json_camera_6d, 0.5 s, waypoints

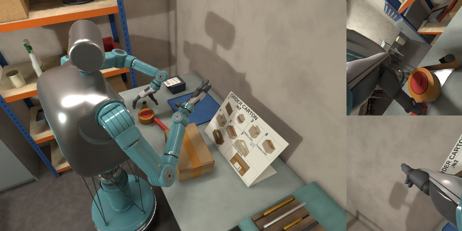R 114 -180 1090, -12 -94 31, 99 -13 -2, 0, tips 64 95 80, 23 80 104, 5 84 111. L -173 -60 1356, -2 84 55, 96 -14 24, 96, tips 15 25 116, 21 -118 117, 4 -119 118. Base. Camera 1795, -2 -72 -70
{"right": {"position": [0.114, -0.180, 1.090], "rotation": [-0.055, -0.310, -0.949, 0.992, -0.129, -0.015], "gripper": 0.000, "thumb": [0.064, 0.095, 0.080], "index": [0.023, 0.080, 0.104], "middle": [0.005, 0.084, 0.111]}, "left": {"position": [-0.173, -0.060, 1.356], "rotation": [-0.274, -0.530, 0.802, 0.961, -0.136, 0.239], "gripper": 0.096, "thumb": [0.015, 0.025, 0.116], "index": [0.021, -0.118, 0.117], "middle": [0.004, -0.119, 0.118]}, "base": [0.000, 0.000, 0.000]}

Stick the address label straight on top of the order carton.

{"right": {"position": [0.115, -0.180, 1.091], "rotation": [-0.055, -0.310, -0.949, 0.992, -0.129, -0.015], "gripper": 0.091, "thumb": [0.024, -0.006, 0.125], "index": [0.022, 0.105, 0.124], "middle": [0.004, 0.104, 0.125]}, "left": {"position": [-0.173, -0.060, 1.356], "rotation": [-0.274, -0.529, 0.803, 0.962, -0.136, 0.239], "gripper": 0.096, "thumb": [0.015, 0.025, 0.116], "index": [0.021, -0.119, 0.116], "middle": [0.004, -0.119, 0.118]}, "base": [0.000, 0.000, 0.000]}
